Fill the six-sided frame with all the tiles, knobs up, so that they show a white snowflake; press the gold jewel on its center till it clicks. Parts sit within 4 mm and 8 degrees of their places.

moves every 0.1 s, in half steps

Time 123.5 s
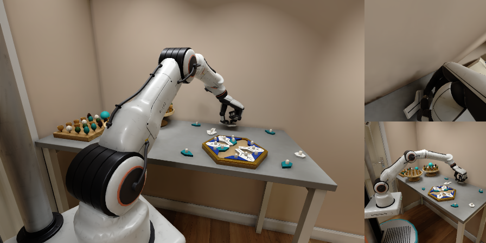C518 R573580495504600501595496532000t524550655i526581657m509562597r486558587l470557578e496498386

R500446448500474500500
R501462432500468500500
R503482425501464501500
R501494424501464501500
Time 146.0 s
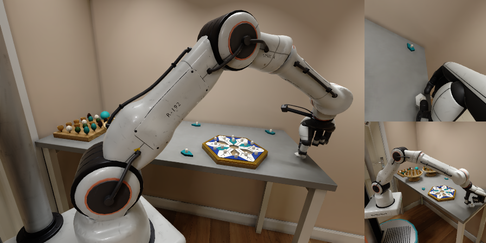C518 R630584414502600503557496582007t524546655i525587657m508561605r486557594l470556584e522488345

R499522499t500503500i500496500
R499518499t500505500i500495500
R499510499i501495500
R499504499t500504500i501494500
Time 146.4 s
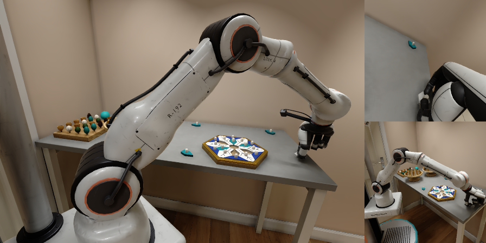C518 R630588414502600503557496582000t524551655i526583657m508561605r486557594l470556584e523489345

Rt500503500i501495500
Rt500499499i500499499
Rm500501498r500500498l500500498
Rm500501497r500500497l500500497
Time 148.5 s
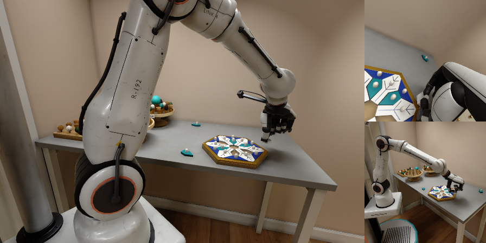C518 R589572418504600504564495576000t525551655i526581657m509562601r486558589l469556581e489468337

R398500508499504504500
R401504508497504503500
R403510509499506501500
R420516506499504501500
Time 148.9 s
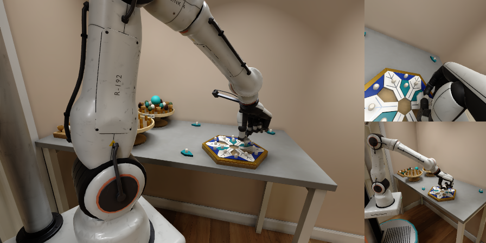C518 R568573420504600503567495574000t525551655i526581657m509562601r486558589l469556581e475464330

R441522504499502501500
R470524502
R489522500
R499514499500500503500
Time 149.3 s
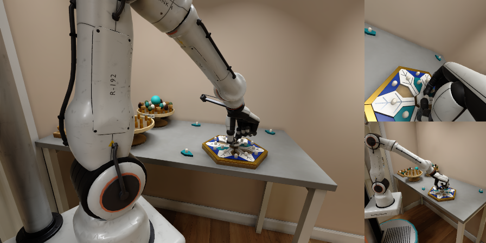C518 R560578420504600503568495573000t525551655i526581657m509562601r486558589l469556581e473464329

Rt499501499m500500499r499500499
hold
hold
hold
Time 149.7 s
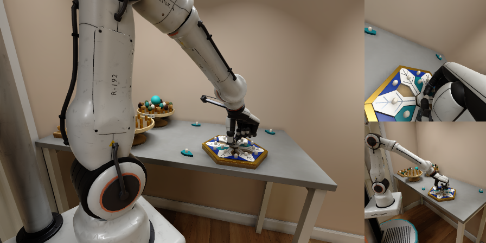C518 R559579420503600503568496573000t524550654i526581657m509562600r486558589l469556581e473464330

hold
hold
R501498499
hold
R501500499
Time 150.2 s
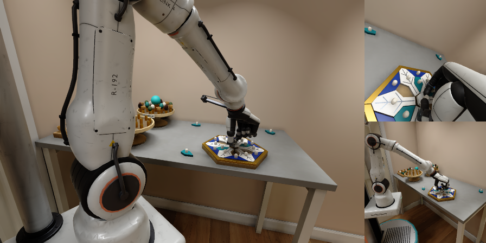C518 R560579420503600503568496573000t524550654i526581657m509562600r485558589l469556581e473464330

hold
hold
R499502499501500499500
R499506499504502498500
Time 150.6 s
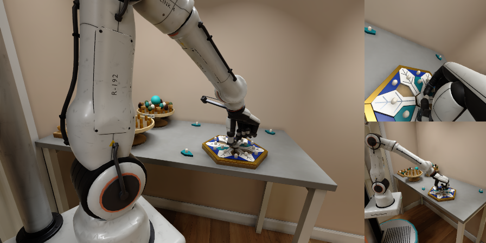C518 R560580420503600504568495573000t524550654i526581657m509562600r485558589l469556581e473464330

R499510499504502498500
R500512500
R500514500
R499512499
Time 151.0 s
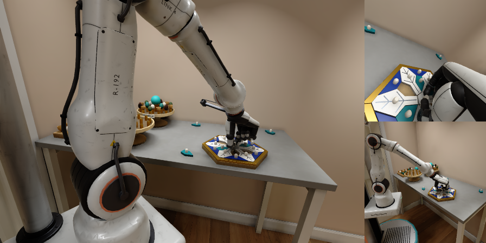C518 R560582421504600505569494572000t524550654i526581657m509562600r485558589l469556581e474464330

R500508497t500501500i500499500
Rt500499500i500501500
R500500500t500498500i500502500
Rt500497500i500503500
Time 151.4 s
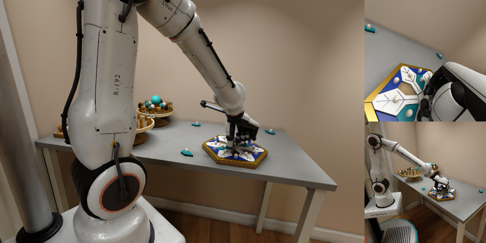C518 R560583421504600505569494572001t524549654i526582657m509562600r485558589l469556581e475464331

Rt500497500i499503500
Rt500495500i499504500
Ri499504500
Rt500496500
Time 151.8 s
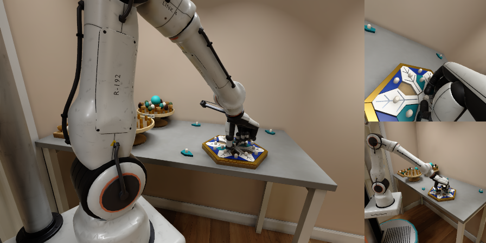C518 R560583421504600505569494572008t524545654i525586656m509562600r485558589l469556581e475464331

R500492497t500497501i500501500
R500480497t500498501
R507464504500502500500t500501500m500500502r500500501l500500501
R516456512501506501500t501503500m500500503r500500503l500500502
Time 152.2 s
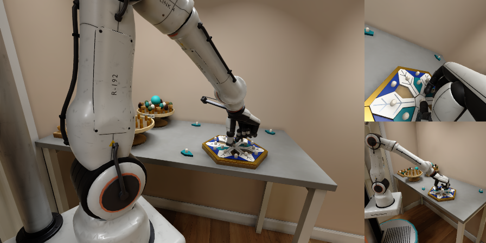C518 R561578421504600505570494572009t524544654i525587657m509561601r486558589l469556581e473464330

R537466530504516504500m500500503l501500502
R561484550506528506500t500502500m500500503r500500503l501500502
R578498563507534507500t500501500m500500503l501500502
R584500566509536505500r500499502
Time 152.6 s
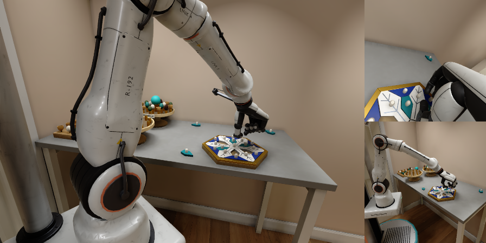C518 R574575433500600509583495556007t524546654i525587657m509561605r486558593l470556584e481466338

R584498566510536504500
R585498570510536504500
R585498570511538503500
R585500567513538501500
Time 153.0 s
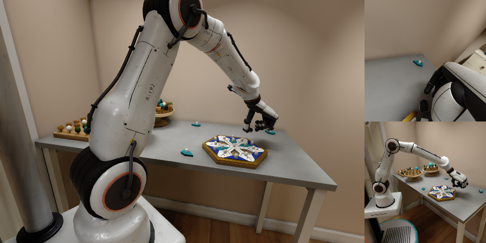C518 R592575449498599517595497531007t524546654i525587657m509561605r486557594l470556584e494474352

R585498567511538500500
R584498569513536498500
R582498570513536498500
R582500567513536498500
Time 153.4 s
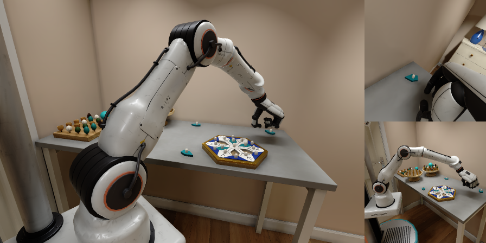C518 R610575464502597525600497504007t524546654i525587657m509561605r486557594l470556584e506487366

R575500561511534497500
R563500552510530496500
R553498548510524496500
R546508541508520497500
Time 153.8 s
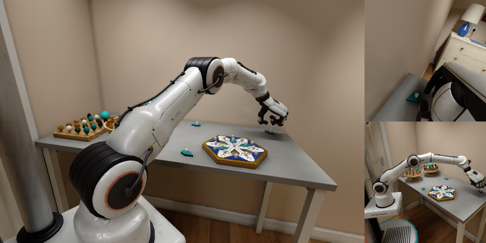C518 R624575476508595530598497483007t524546654i525587657m509561605r486557594l470556584e516505379

R540518533507518498500
R529524525506514497500
R513526512
R503518503
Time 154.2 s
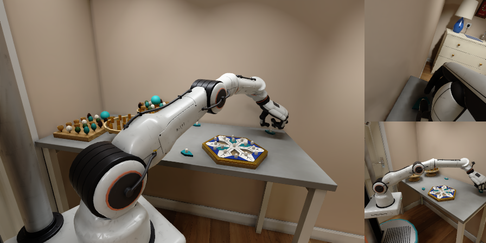C518 R629581481512594532597496475007t524546654i525587657m509561605r486557594l470556584e520521385

R501506499
hold
hold
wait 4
R498496496
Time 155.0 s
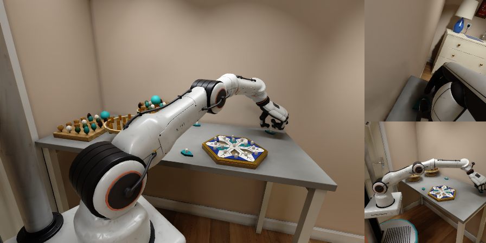C518 R629581481512594532597496475007t524546654i525587657m509561605r486557594l470556584e520521385

hold
hold
R499498499
R499500499
R499506499
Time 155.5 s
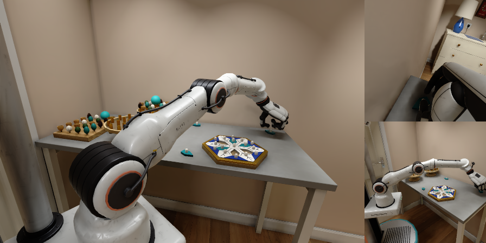C518 R629581481512594532597496475007t524546654i525587657m509561605r486557594l470556584e520521385

R497514497
R497522497
R499524499t500502500i500497500
R499518499t500505500i500495500
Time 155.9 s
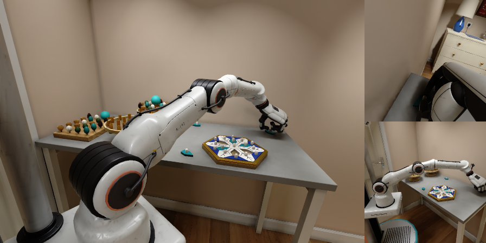C518 R629586481512594532597496475006t524546654i525586657m509561605r486557594l470556584e520521385

R500510497i500495500
Rt500504500i501495500
Rt500503500i501495500
Rt500499500i500499499m500501500r500500499
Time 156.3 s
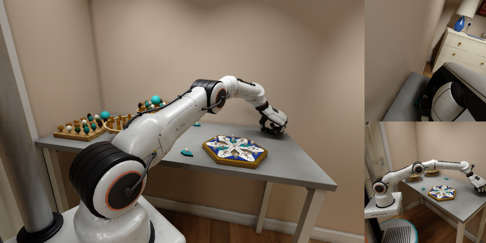C518 R629587480512594532597496475000t525551655i526582658m509561605r486557594l470556584e520521385

R499500499t500499499m500501497r500501497l500500498
Rm500500496l500500497
Rt500502499i500497499r500501497
Rt500502500m500500498r500500498l501500498
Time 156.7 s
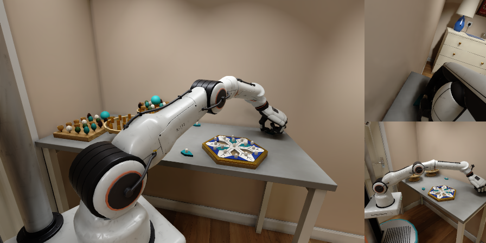C518 R629587481512594532597496475000t525550654i526581656m509562601r486558590l469556582e520522385

Ri500498500
R499496499t500501500m500500499r500500499
R499490499
R497478497
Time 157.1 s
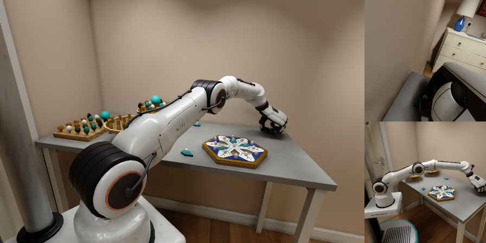C518 R629587481512594532597496475000t525550654i526581657m509562600r486558589l470556581e520522385

R497460494
R494448492
R483444478500498500500
R469446462500496500500
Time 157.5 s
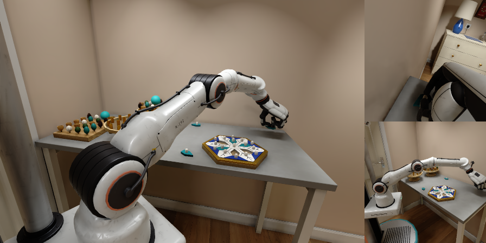C518 R627578479512594532597496476000t525550654i526581657m509562600r486558589l470556581e518514383

R459458450500494500500
R455480443500494500500
R452496440499494501500
R443498432499492501500
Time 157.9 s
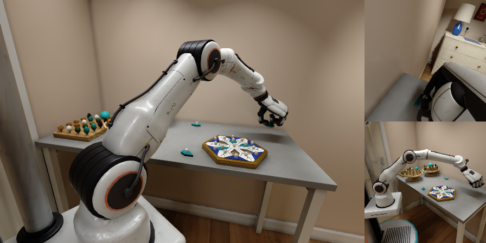C518 R618572468511594533598495480000t525550654i526581657m509562600r486558589l470556581e510494372

R435498424499492501500
R432498418499492501500
R433500419499490501500
R433502419499490501500
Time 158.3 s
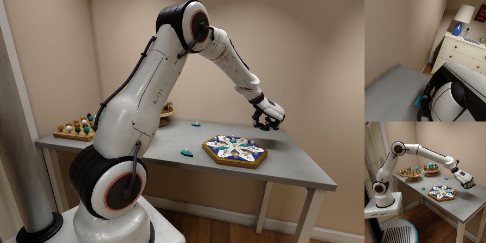C518 R604572451509594534599495487000t525550654i526581657m509562600r486558589l470556581e498478358

R432500418497490503500
R432500418497490503500
R433500419497490503500
R432500418499492501500
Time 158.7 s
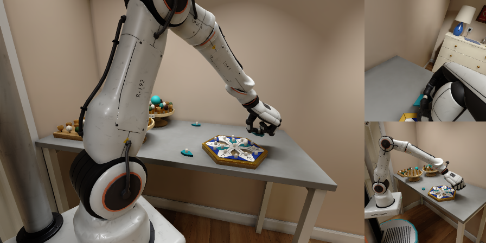C518 R589572434507594534600495494000t525550654i526581657m509562600r486558589l470556581e486468343

R433500419499492501500
R435502421497490503500
R439506425497490503500
R449518437499492501500
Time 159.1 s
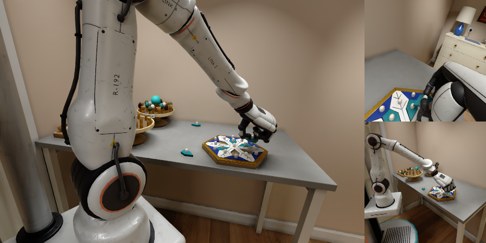C518 R575572417505594534600495501000t525550654i526581657m509562600r486558589l470556581e472464329

R465530458
R483532478497498503500
R496526493
R500516500
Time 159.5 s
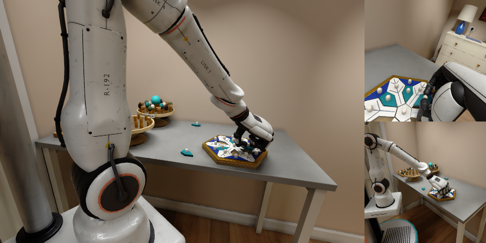C518 R570578411503594534600496503000t525550654i526581657m509562600r486558589l470556581e470464326

hold
hold
hold
hold
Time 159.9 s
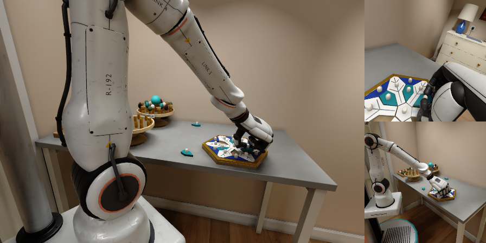C518 R570579411503594534600496503000t525550654i526581657m509562600r486558589l470556581e470464327

hold
R500498500
hold
R500500500
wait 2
R499502499
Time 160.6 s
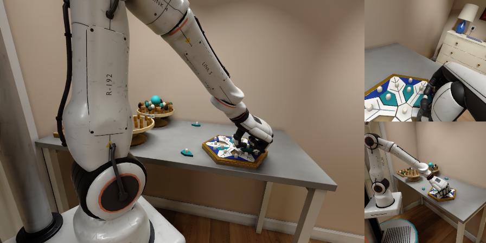C518 R570579411503594534600496503000t525550654i526581657m509562600r486558589l470556581e471464327

R500506497
R501512499
R501514499
R499512499
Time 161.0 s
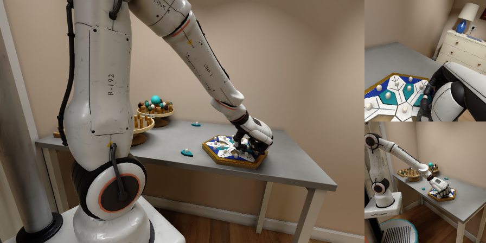C518 R570581411503594534600496503000t525550654i526581657m509562600r486558589l470556581e472464328

R499510499
R499506499500498500500t500501500i500499500
R499504499t500499500i500501500
Rt500498500i500502500
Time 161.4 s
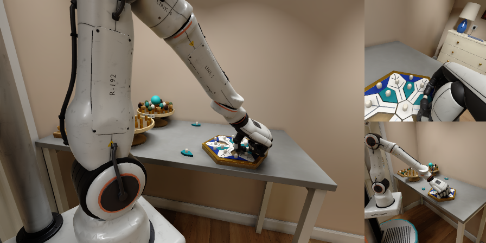C518 R570583411502594534600496504001t525550654i526581657m509562600r486558589l470556581e473464329

Rt500497500i500502500
Rt500497500i500503500
Rt500496500i499503499
Rt500496501i499503500
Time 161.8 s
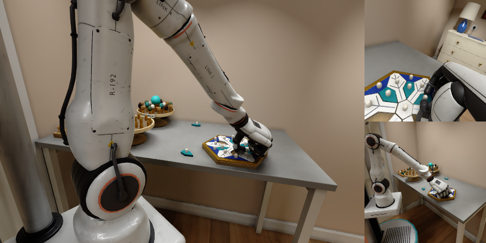C518 R570583411502594534600496504006t525546654i525585657m509562600r486558589l470556581e473464329

Rt500496501
R501492499
R500484500
R489472500t500501500i500501500m500500501r500500501l500500501
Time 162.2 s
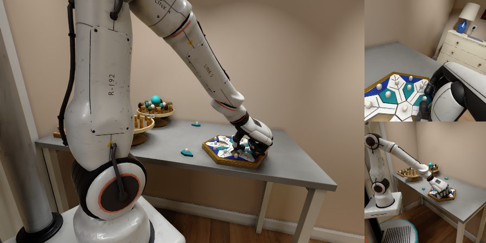C518 R570581411502594534600496504010t525543655i525586657m509562600r486558589l470556581e472464328

R475466501497502500500t500503500m500500503r500500503l500500502
R452472501492504500500l500500503
R428480503487504502500m500500503r500500503
R411488503486504500500m500500503l501500502
